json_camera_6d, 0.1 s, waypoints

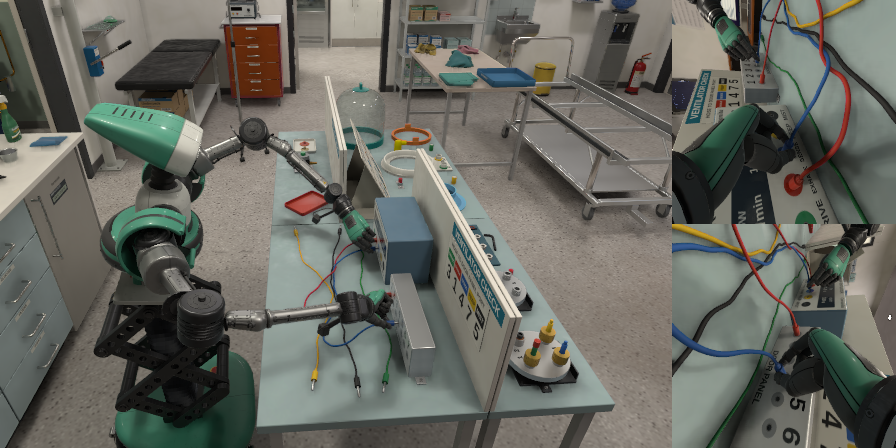R 137 265 1264, 65 61 45, -7 -54 84, 0, tips 15 36 124, 16 58 125, 6 44 69, -10 40 61, -21 40 55. L 115 82 1557, 65 61 45, -9 -53 84, 2, tips 16 -33 124, 17 -55 124, 6 -45 63, -10 -43 56, -22 -42 51. Base. Camera 953, 1 -85 -53
{"right": {"position": [0.137, 0.265, 1.264], "rotation": [-0.755, 0.578, 0.309, -0.072, -0.542, 0.837], "gripper": 0.000, "thumb": [0.015, 0.036, 0.124], "index": [0.016, 0.058, 0.125], "middle": [0.006, 0.044, 0.069], "ring": [-0.010, 0.040, 0.061], "little": [-0.021, 0.040, 0.055]}, "left": {"position": [0.115, 0.082, 1.557], "rotation": [-0.753, 0.588, 0.296, -0.085, -0.533, 0.842], "gripper": 0.002, "thumb": [0.016, -0.033, 0.124], "index": [0.017, -0.055, 0.124], "middle": [0.006, -0.045, 0.063], "ring": [-0.010, -0.043, 0.056], "little": [-0.022, -0.042, 0.051]}, "base": [0.000, 0.000, 0.000]}

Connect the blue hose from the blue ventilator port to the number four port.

{"right": {"position": [0.139, 0.266, 1.264], "rotation": [-0.757, 0.573, 0.313, -0.066, -0.545, 0.836], "gripper": 0.000, "thumb": [0.020, 0.071, 0.105], "index": [0.023, 0.024, 0.106], "middle": [0.006, 0.044, 0.067], "ring": [-0.010, 0.040, 0.059], "little": [-0.021, 0.040, 0.054]}, "left": {"position": [0.116, 0.084, 1.556], "rotation": [-0.754, 0.585, 0.297, -0.081, -0.533, 0.842], "gripper": 0.000, "thumb": [0.020, -0.071, 0.104], "index": [0.023, -0.024, 0.105], "middle": [0.006, -0.045, 0.063], "ring": [-0.010, -0.043, 0.056], "little": [-0.021, -0.040, 0.052]}, "base": [0.000, 0.000, -0.001]}
